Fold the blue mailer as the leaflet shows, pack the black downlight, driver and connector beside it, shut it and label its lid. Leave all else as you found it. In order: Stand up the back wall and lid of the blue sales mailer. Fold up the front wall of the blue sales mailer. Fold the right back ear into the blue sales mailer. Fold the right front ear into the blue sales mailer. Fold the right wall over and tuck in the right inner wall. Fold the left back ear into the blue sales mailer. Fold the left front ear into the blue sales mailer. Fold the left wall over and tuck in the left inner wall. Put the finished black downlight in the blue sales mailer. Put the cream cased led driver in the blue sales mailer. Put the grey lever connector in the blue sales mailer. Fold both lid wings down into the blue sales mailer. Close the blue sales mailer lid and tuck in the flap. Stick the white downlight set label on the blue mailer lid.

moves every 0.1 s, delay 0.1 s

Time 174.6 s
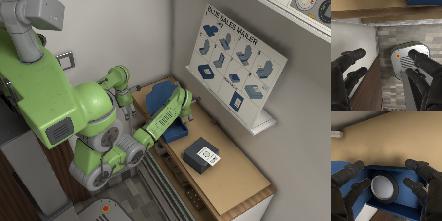C547 R519768501512586549544540420065t518456647i518537647m482536647r482465647e463724412 L447770508500599512547510412072t519544647i518456647m482456647r482544647e379729465

R554507503498507463500t500511500i500495500m500495500r500504500 L508504553499496501500
R554508502498505461500t500503500i500495499m500495499r500505499 L518503552500498495500
R555508502497503460500t500513497i500477494m500477494r500523494 L527501549502499490500
R542506501498500468500t500504500i500498500m500499500r500501500 L535499546504500487500
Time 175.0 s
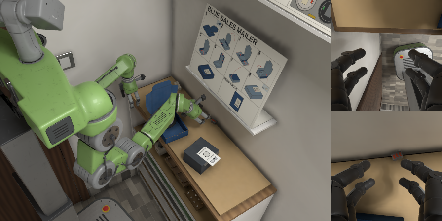C547 R546771503562566543551508414042t518467646i518525645m482525645r482476645e462733414 L453772532502600509552507415072t519544647i518456647m482456647r482544647e395728478

R520502500499499482500t500509499i500492499m500493499r500507499 L540498543505501485500
R504500499t500499501i500510502m500511502r500489502 L544497539506501484500
Ri500507501m500507501 L547496536507501483500
Rt500497501 L549496534508501483500
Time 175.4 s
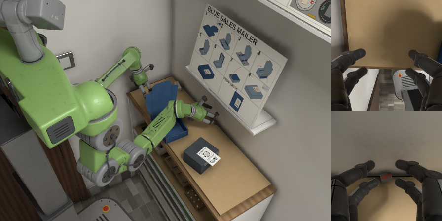C547 R552772504571556543552500415038t518472646i518526646m482526646r482474646e462735414 L471772549521596515552502414072t519544647i518456647m482456647r482544647e403729488

L550496533508500483500
L551496533508500483500
L551495532509500483500
L551495532510500484500
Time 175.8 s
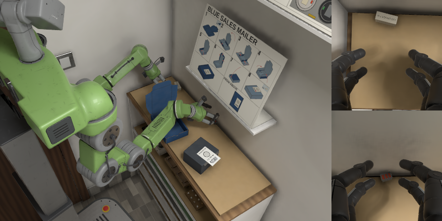C547 R552772504571556543552500415043t518471647i518529646m482529646r482471646e462735414 L490770562539589523552499414072t519544647i518456647m482456647r482544647e409728494

Re501499501 L551495531510500484500e522498517
L541495525508500487500
L521496512505500492500
hold
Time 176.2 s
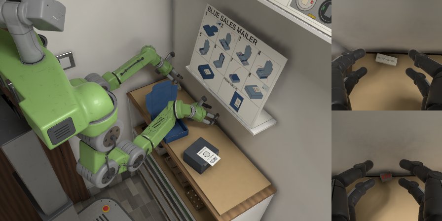C547 R552772504571556543552500415043t518471647i518529646m482529646r482471646e462735414 L509769574554578532552500414072t519544647i518456647m482456647r482544647e418726501

hold
hold
hold
hold
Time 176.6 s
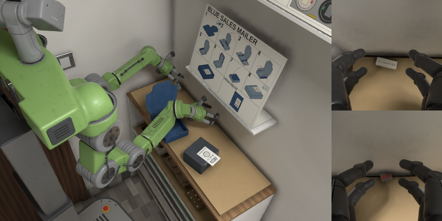C547 R552772503571556543552500415043t518471647i518529646m482529646r482471646e462735414 L509769574555577533552500414072t519544647i518456647m482456647r482544647e417726500

L501500500
hold
L500499499
hold
